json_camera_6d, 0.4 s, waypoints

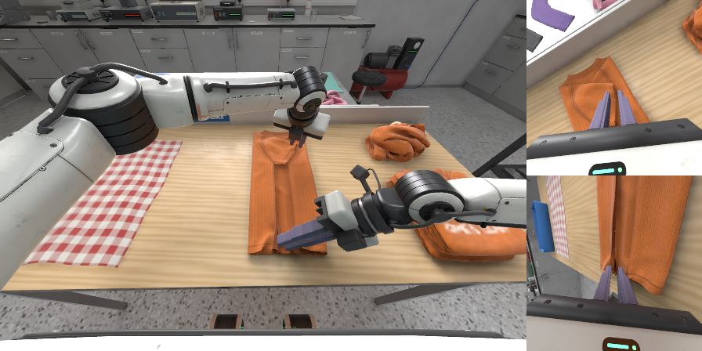R 52 149 394, -70 46 55, 71 55 44, 15. L 111 -110 578, 12 19 97, 92 34 -18, 18. Base. Head 0 49. Camera 427, 0 -66 -75
{"right": {"position": [0.052, 0.149, 0.394], "rotation": [0.101, -0.696, 0.711, 0.708, 0.553, 0.440], "gripper": 0.015}, "left": {"position": [0.111, -0.110, 0.578], "rotation": [0.364, -0.922, 0.133, 0.923, 0.339, -0.180], "gripper": 0.018}, "base": [0.000, 0.000, 0.000], "head": [-0.001, 0.851]}

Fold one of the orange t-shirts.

{"right": {"position": [0.118, 0.115, 0.356], "rotation": [0.307, -0.596, 0.742, 0.809, 0.574, 0.127], "gripper": 0.015}, "left": {"position": [-0.004, -0.074, 0.487], "rotation": [0.612, -0.735, 0.292, 0.784, 0.516, -0.345], "gripper": 0.018}, "base": [0.000, 0.000, 0.000], "head": [0.001, 0.851]}
